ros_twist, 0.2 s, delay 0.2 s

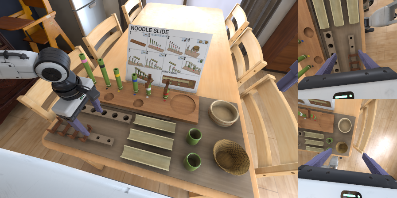R 409 -285 1074, 0 0 -100, 0 -100 0, 128. L 330 286 830, 0 0 -100, -100 2 0, 90. Base. Head 14 52. Camera 143 18 1279, 60 15 -79, 24 -97 0

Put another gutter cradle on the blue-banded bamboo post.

right_twist: {linear: {x: 0.000, y: 0.000, z: 0.000}, angular: {x: 0.00, y: 0.00, z: 0.00}}
right_gripper: {position: 0.128}
left_twist: {linear: {x: -0.037, y: 0.069, z: -0.128}, angular: {x: 0.00, y: 0.00, z: 0.00}}
left_gripper: {position: 0.090}
cmd_vel: {linear: {x: 0.000, y: 0.000}, angular: {z: 0.00}}
head: {pan: 0.00, tilt: 0.00}
